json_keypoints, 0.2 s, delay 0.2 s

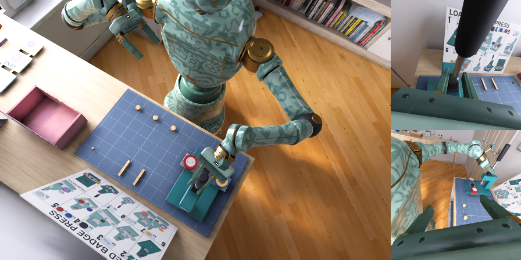R 334 -94 1141, 11 87 -48, 93 8 36, 110. L 643 279 1047, 85 -21 -49, -24 -97 1, 29. Base. Camera 761 277 1815, -34 -11 -93, -49 87 8
{"right": {"points": [320.4, -198.1, 1198.6, 273.7, -99.0, 1117.2, 394.4, -88.6, 1164.4]}, "left": {"points": [541.1, 304.6, 1105.6, 636.9, 255.5, 1047.2, 648.5, 302.9, 1046.7]}, "base": [0.0, 0.0, 0.000]}

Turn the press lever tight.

{"right": {"points": [321.2, -198.9, 1198.3, 274.4, -99.8, 1116.9, 395.1, -89.4, 1164.1]}, "left": {"points": [534.3, 321.3, 1105.0, 629.8, 272.0, 1046.6, 641.5, 318.4, 1046.1]}, "base": [0.1, -0.2, -0.002]}
